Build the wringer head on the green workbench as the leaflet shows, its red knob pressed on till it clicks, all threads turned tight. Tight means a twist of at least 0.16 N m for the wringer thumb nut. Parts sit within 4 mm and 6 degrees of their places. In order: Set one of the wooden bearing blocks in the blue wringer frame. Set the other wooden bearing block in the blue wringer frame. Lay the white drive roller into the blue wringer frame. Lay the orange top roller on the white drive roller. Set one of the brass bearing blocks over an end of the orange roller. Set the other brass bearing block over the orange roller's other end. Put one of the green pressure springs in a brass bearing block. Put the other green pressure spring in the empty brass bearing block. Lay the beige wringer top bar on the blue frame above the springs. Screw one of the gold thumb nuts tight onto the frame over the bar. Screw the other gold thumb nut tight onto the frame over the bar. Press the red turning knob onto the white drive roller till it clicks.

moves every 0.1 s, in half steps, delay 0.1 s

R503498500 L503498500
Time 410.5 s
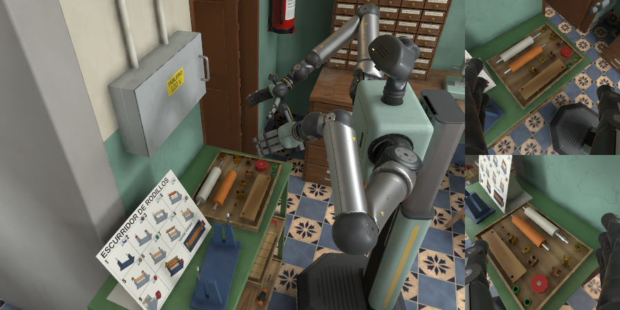C539 R521723596424546455450502586126t500425645i523574647m500574647r477574647e638647649 L531693501465567565589502546126t500576645i523426647m500426647r477426647e563675387

R503496500 L503496500
R503486500e499490502 L501488498e500490500
R501474498e496478502 L501476498e500478500
R501464498e496468502 L504466498e500466500
R503456500e500462500 L504456498e499460502
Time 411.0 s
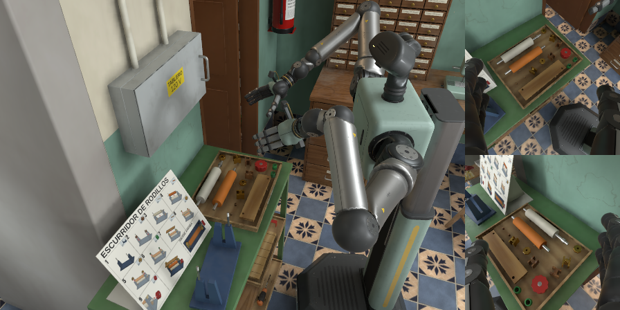C539 R521719596424546455450502586126t500425645i523574647m500574647r477574647e638644649 L531689501465567565589502546126t500576645i523426647m500426647r477426647e563672387

R503448500e502454497 L503446500e498454503
R504452498e501456498 L503452500e498458503
R504456498e499460502 L503458500e499462502
R503456500e499460502 L501458498e500460500
R501456498e497460500 L501456498e500458500
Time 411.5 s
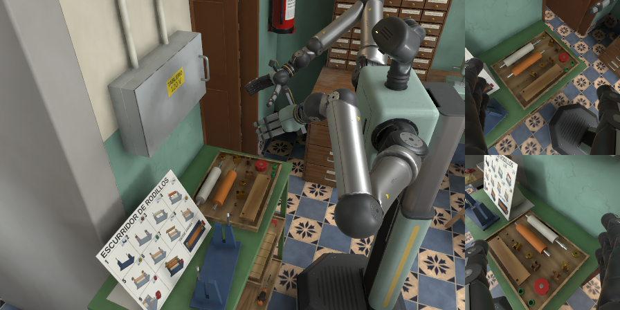C539 R521706596424546455450502586126t500425645i523574647m500574647r477574647e639633648 L531676501465567565589502546126t500576645i523426647m500426647r477426647e563660388

R501460498e496462502 L504458498e500462500
R503462500e496464502 L504462498e500462500
R503460500e499462502 L503462500e500462500
R503460500e499464502 L503460500e499462502
R503458500e499462502 L503458500e499462502
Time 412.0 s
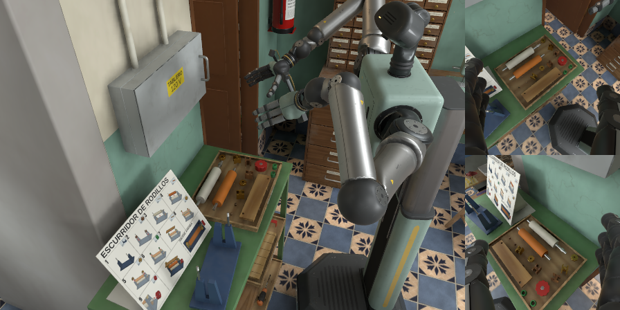C539 R521696596424546455450502586126t500425645i523574647m500574647r477574647e638622648 L531666501465567565589502546126t500576645i523426647m500426647r477426647e563649388

R503458500e499462502 L504458498e499462502
R503458500e497462500 L504460498e500462500
R503462500e496464502 L503462500e500462500
R501462498e496464502 L503460500e500462500
R501462498e498466503 L503462500e499464502
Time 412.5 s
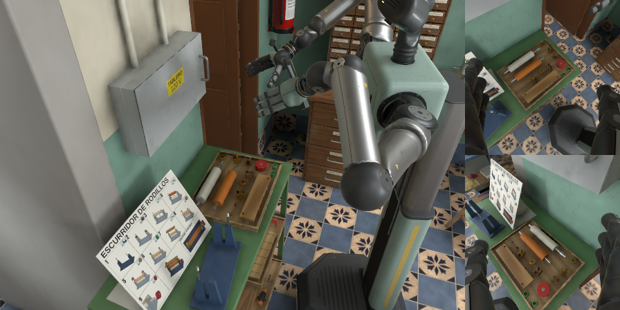C539 R521685597424546455450502586126t500425645i523574647m500574647r477574647e639611648 L531655501465567565589502546126t500576645i523426647m500426647r477426647e563638388

R504462498e498466503 L501464498e498466499
R504462498e497464505 L501464498e500464500
R503468500e493466507 L504470498e502464497
R503480500e492478504 L504480498e501476498
hold
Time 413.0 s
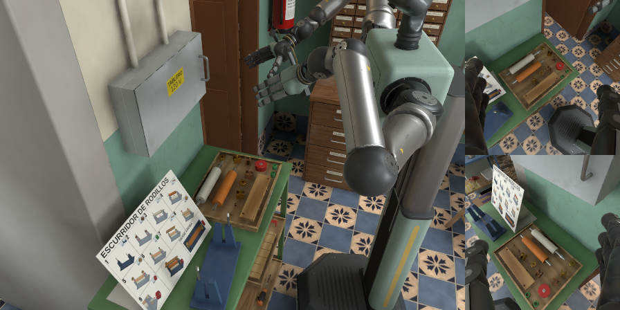C539 R521676597424546455450502586126t500425645i523574647m500574647r477574647e638601649 L531646501465567565589502546126t500576645i523426647m500426647r477426647e563628387

hold
hold
hold
R504496498
hold
B501503507
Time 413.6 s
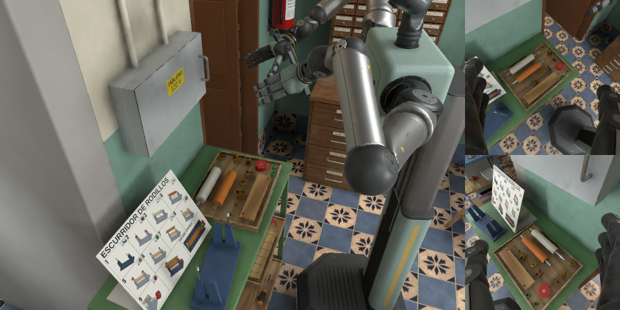C539 R521676596424546455450502586126t500425645i523574647m500574647r477574647e638600649 L531646501465567565589502546126t500576645i523426647m500426647r477426647e563627387

B504509518
B507516531
B509522543
B511527553
B512532561
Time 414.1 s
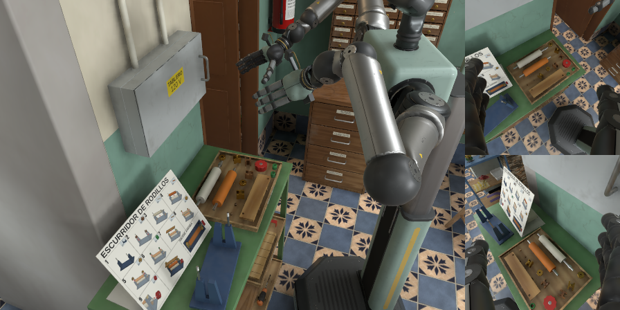C539 R512676581428546448442502582126t500425645i523574647m500574647r477574647e622600643 L530645487459568562584502554126t500576645i523426647m500426647r477426647e572628375

B513536569
B514537573
B514538575
B514538574
B514537573
